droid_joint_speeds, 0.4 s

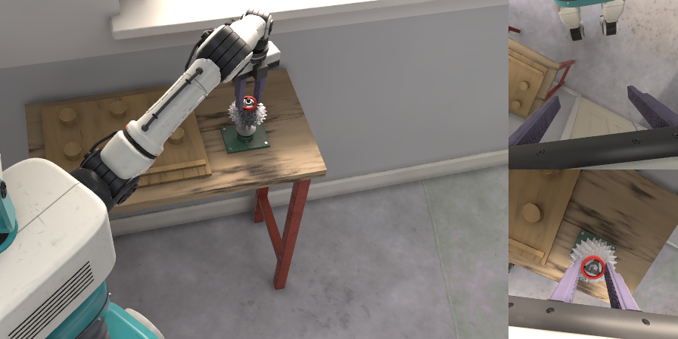R joints 20 126 -81 75 -32 58 -46, 97 -749 150, 1 0 -100, -35 -94 0, 43. L joints 141 3 -106 79 -38 91 -111, 371 -37 394, 0 0 -100, 0 100 0, 128. Torso joints 331. Camera -546 211 1403, 32 -51 -80, -79 -61 7

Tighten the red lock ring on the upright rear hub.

[-0.48, 0.04, 0.00, 0.00, 0.56, -0.13, 1.77, 0.74, 0.00, 0.00, 0.00, 0.00, 0.00, 0.00, 0.00, 0.00, 0.000]
